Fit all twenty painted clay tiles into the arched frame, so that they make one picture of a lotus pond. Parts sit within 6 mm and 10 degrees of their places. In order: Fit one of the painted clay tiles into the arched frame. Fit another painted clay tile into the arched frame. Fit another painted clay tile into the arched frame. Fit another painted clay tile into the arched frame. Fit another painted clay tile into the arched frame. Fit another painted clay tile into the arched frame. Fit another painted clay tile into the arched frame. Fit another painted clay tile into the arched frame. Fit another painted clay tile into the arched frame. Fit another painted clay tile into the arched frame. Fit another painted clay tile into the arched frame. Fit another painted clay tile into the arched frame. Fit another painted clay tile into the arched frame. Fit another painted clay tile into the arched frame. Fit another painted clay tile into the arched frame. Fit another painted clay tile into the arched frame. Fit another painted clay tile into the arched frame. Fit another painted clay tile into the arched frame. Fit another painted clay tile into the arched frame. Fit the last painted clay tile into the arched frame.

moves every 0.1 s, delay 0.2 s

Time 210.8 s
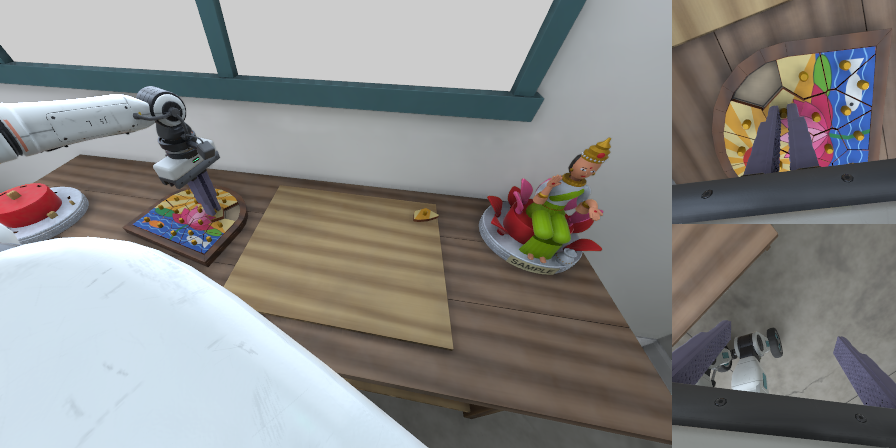C547 R611582228500600500549500413128e610514153 L420616369500600500463500407010e384535305 E536547

L499503500
hold
hold
L500500500
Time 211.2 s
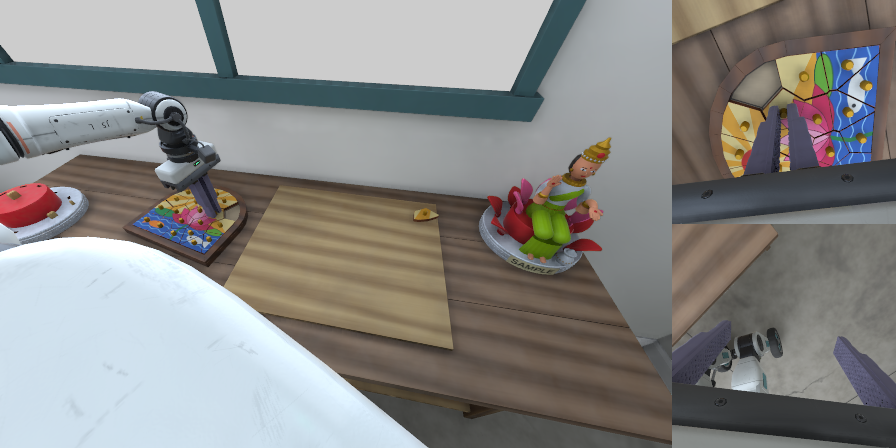C547 R611582228500600500549500413128e610514153 L419618369500600500463500407010e384535305 E536547

hold
L500500500500500500514
hold
hold
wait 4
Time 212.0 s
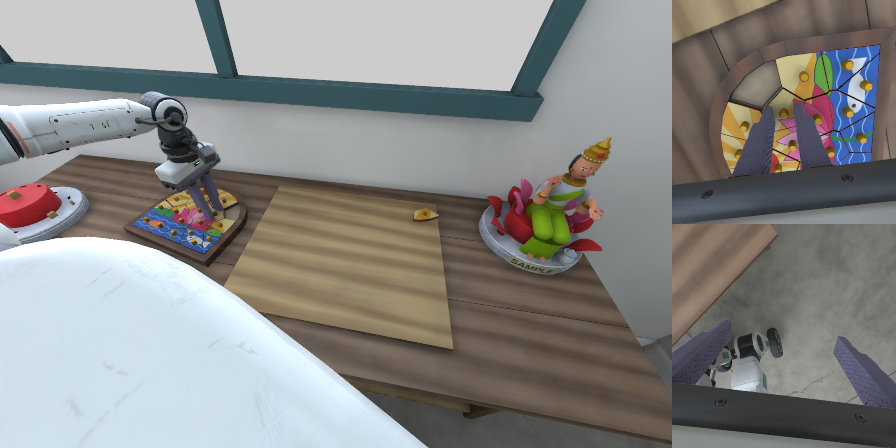C547 R611582228500600500549500413128e610514153 L419618369500600500463500407024e384535305 E536547

hold
L500493500
L501485500e498502498
L504481497e497502498
L509480493e498501498
L517480488
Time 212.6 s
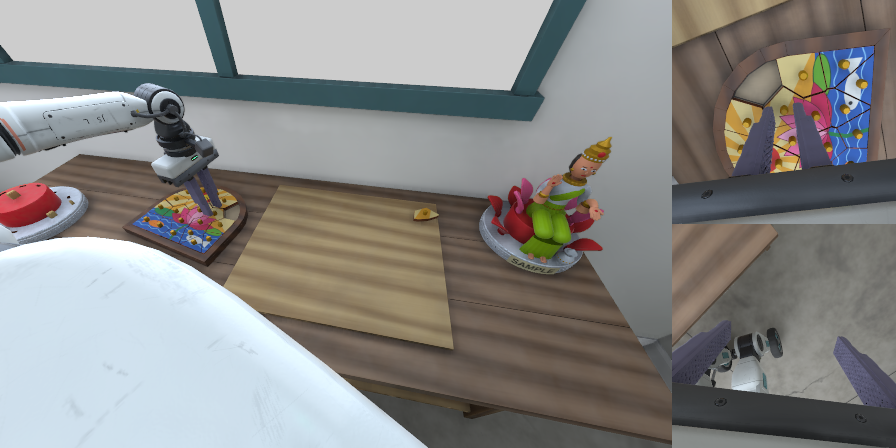C547 R611581228500600500549500413128e610514153 L420613369500600501463500407024e384534304 E536547

L525482482
L533484477
L537488473
L540493472499500500500
